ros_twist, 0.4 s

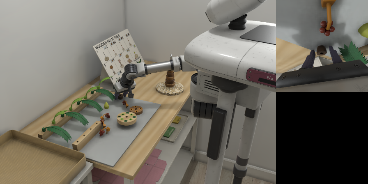R 817 -129 27, 52 -15 -84, 27 96 0, 47. Base. Camera -159 865 774, 57 -68 -46, -76 -64 -1

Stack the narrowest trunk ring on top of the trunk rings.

twist: {linear: {x: 0.000, y: 0.000, z: 0.000}, angular: {x: 0.00, y: 0.00, z: 0.00}}
gripper: {position: 0.000}
cmd_vel: {linear: {x: 0.000, y: 0.000}, angular: {z: 0.000}}
